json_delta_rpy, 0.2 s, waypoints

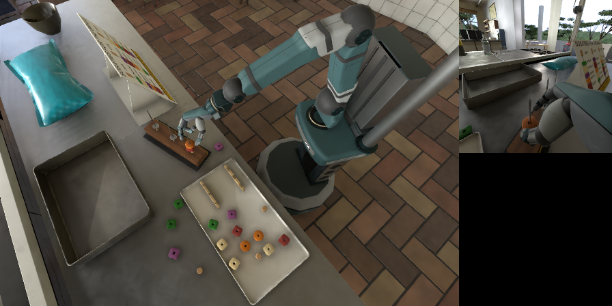R 637 61 122, 37 49 -79, 80 -60 0, 27, tips 15 17 124, 15 76 126, 6 43 74. Camera 583 477 810, -9 -43 -90, -97 23 -1

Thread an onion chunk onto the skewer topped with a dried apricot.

{"arm": {"position": {"x": -2.8, "y": -4.1, "z": 32.9}, "rotation": {"roll": 0.0, "pitch": 0.0, "yaw": -0.5}, "thumb": {"thumb_x": 0.2, "thumb_y": 0.1, "thumb_z": 0.0}, "index": {"index_x": -0.1, "index_y": -0.5, "index_z": 0.0}, "middle": {"middle_x": -0.1, "middle_y": 0.2, "middle_z": 0.3}}}
